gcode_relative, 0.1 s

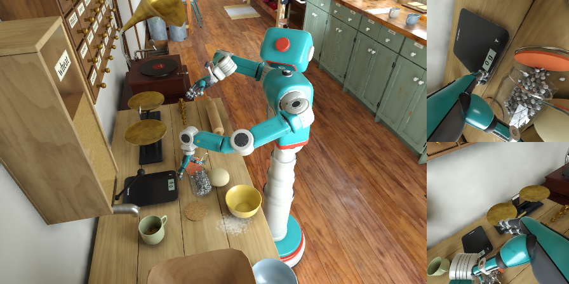R 387 -26 350, 57 67 -48, 59 -74 -32, 63, tips 10 -8 81, 14 69 82, 3 70 83, -8 70 80, -19 69 68. L 430 103 80, -48 21 -85, -88 -11 47, 63, tips 11 25 70, 14 -87 70, 3 -88 71, -8 -88 68, -21 -83 54. Camera 446 901 890, -10 -76 -64, -98 17 -5

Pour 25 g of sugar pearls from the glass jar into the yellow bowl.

G4 P0
